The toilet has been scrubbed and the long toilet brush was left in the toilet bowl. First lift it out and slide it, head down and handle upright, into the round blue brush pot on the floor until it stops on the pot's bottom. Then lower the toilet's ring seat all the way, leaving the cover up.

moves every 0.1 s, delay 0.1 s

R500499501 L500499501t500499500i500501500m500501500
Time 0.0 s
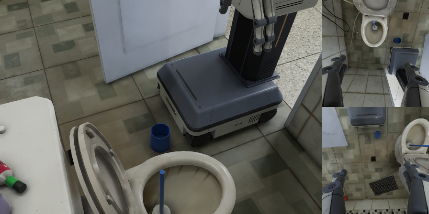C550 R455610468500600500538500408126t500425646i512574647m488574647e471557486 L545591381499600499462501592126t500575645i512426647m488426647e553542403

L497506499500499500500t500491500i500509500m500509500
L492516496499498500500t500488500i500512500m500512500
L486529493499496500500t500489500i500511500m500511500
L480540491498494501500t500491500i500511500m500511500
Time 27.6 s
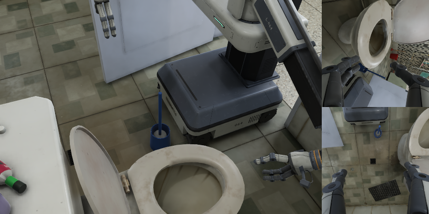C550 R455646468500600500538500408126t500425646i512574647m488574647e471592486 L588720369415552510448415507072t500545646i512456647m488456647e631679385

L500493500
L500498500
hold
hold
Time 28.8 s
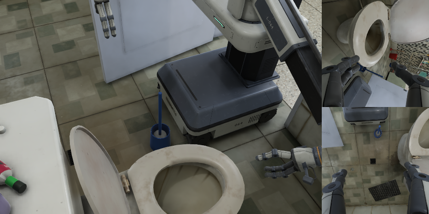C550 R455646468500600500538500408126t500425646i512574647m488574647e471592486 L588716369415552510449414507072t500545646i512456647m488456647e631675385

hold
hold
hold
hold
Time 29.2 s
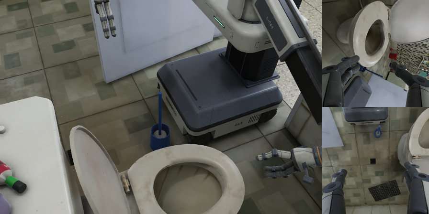C550 R455646468500600500538500408126t500425646i512574647m488574647e471592486 L588716369415552510449414507072t500545646i512456647m488456647e631675385

done
